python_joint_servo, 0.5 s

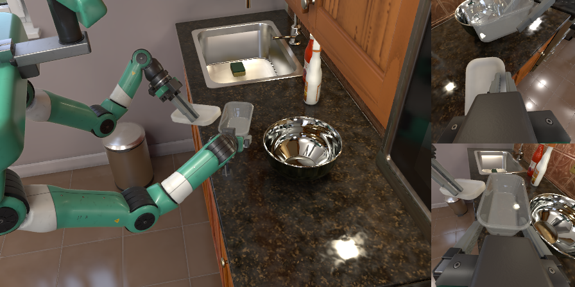R joints -13 47 68 -139 74 134, 560 83 1069, 41 74 -53, 88 -48 1, 77. L joints 27 37 94 -131 109 129, 478 249 1054, 47 -56 -68, -76 -65 0, 11. Torso joints 396. Base. Camera 258 -822 1864, 20 73 -65, 95 -31 -6
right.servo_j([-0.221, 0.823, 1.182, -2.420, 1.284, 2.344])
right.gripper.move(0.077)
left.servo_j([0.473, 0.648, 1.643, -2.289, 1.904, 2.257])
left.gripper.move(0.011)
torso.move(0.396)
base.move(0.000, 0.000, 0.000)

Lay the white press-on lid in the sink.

right.servo_j([-0.221, 0.823, 1.182, -2.418, 1.281, 2.343])
right.gripper.move(0.067)
left.servo_j([0.474, 0.649, 1.643, -2.288, 1.904, 2.256])
left.gripper.move(0.000)
base.move(-0.027, 0.110, -0.157)
